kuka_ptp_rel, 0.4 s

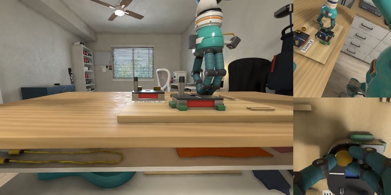R joints 132 55 -85 98 -75 86 55, 517 -71 60, 1 0 -100, -96 -28 -1, 13, tips 0 -15 145, 12 17 146, -12 13 146. L joints 33 83 67 120 -38 90 -79, 299 268 322, 29 -84 -46, -86 -44 27, 126, tips 0 75 145, 12 -74 147, -12 -74 147. Torso joints 328. Base. Camera 179 18 87, 97 19 -17, 19 -98 0

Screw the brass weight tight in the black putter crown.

R: PTP_REL {A1 0.34, A2 -0.09, A3 -0.49, A4 -0.26, A5 0.30, A6 -0.12, A7 8.69}
R: GRIP(0.0)
